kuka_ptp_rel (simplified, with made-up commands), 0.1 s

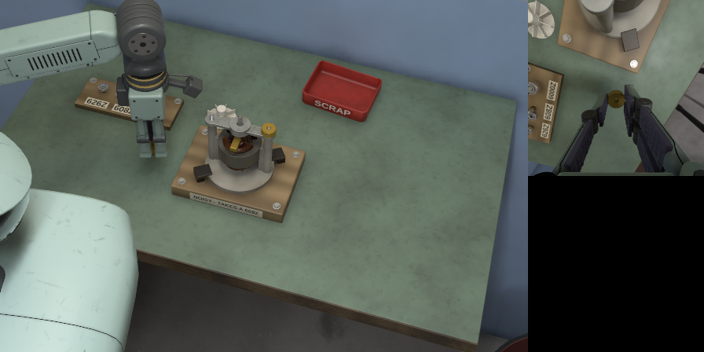R joints -46 104 73 117 69 99 7, 615 -110 96, 0 0 -100, -99 -13 0, 23. Torso joints 610. Base. Camera -308 -344 1166, 63 3 -78, 8 -100 3

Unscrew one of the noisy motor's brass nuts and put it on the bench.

PTP_REL {A1 -0.52, A2 -1.74, A3 1.17, A4 1.15, A5 1.86, A6 -0.34, A7 5.15}
GRIP(17.4)
